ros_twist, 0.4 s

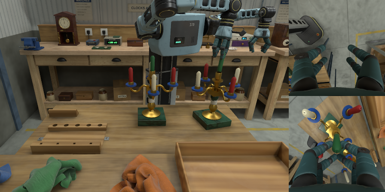R 396 -3 350, 7 -18 -98, 48 -85 19, 13, tips 18 -15 130, 19 15 131, -19 6 127, -19 -5 127. L 262 472 311, 0 0 -100, 57 82 0, 52, tips 19 34 131, 19 -34 131, -19 -34 131, -19 34 131. Base. Camera 1092 -750 574, -81 41 -42, 45 89 1

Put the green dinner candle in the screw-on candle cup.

right_twist: {linear: {x: -0.004, y: 0.003, z: -0.007}, angular: {x: 0.02, y: 0.02, z: 0.00}}
right_gripper: {position: 0.000}
right_thumb: {thumb_x: 0.000, thumb_y: 0.000, thumb_z: 0.000}
right_index: {index_x: 0.000, index_y: 0.000, index_z: 0.000}
right_middle: {middle_x: 0.000, middle_y: 0.000, middle_z: 0.000}
right_ring: {ring_x: 0.000, ring_y: 0.000, ring_z: 0.000}
left_twist: {linear: {x: 0.000, y: 0.000, z: 0.000}, angular: {x: 0.00, y: 0.00, z: 0.00}}
left_gripper: {position: 0.052}
left_thumb: {thumb_x: 0.000, thumb_y: 0.000, thumb_z: 0.000}
left_index: {index_x: 0.000, index_y: 0.000, index_z: 0.000}
left_middle: {middle_x: 0.000, middle_y: 0.000, middle_z: 0.000}
left_ring: {ring_x: 0.000, ring_y: 0.000, ring_z: 0.000}
cmd_vel: {linear: {x: 0.000, y: 0.000}, angular: {z: 0.000}}
